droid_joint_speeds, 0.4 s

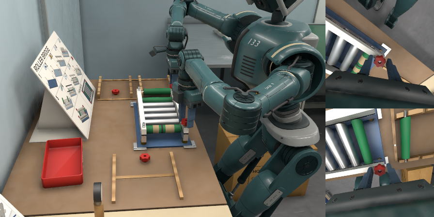R joints 110 45 -107 127 -81 79 -102, 346 -146 89, 1 0 -100, 3 -100 0, 39. L joints 88 45 -83 127 -88 95 103, 346 144 89, -1 0 -100, -38 93 0, 39. Torso joints 351. Base. Camera 557 1135 647, -12 -88 -45, -99 12 3

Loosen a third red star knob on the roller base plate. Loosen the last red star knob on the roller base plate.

[0.05, -0.03, -0.07, -0.01, 0.02, -0.04, 2.05, 0.65, -0.05, 0.00, 0.05, 0.00, -0.02, 0.02, -2.05, 0.65, 0.003, 0.000, 0.000, 0.000]
